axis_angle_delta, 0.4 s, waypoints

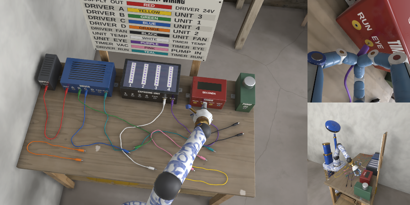R 682 -230 51, 71 -7 -70, 25 -90 35, 1, tips 0 -10 133, 5 2 130, -8 5 133. Base. Camera 46 -51 1478, 41 4 -91, 12 -99 0

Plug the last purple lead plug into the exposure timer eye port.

position: 1.3 0.1 0.0; rotation: 0.16 -0.97 -0.21 0.1; gripper: 0.0; thumb: 0.0 0.8 -0.5; index: -0.7 -0.4 -0.5; middle: 1.1 -0.7 -0.9
base: 0.0 0.0 0.0
